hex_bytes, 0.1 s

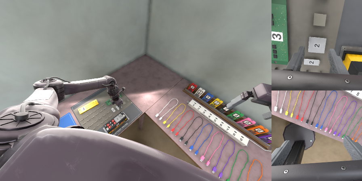R 429 353 155, 0 100 0, 94 0 -34, 110. L -153 756 386, 0 100 -1, 67 0 -74, 50. Base. Head 20 54. Camera 1609, 0 82 58, 100 0 0

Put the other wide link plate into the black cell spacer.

8008008008008008000008088008128008008008BC800800800800800
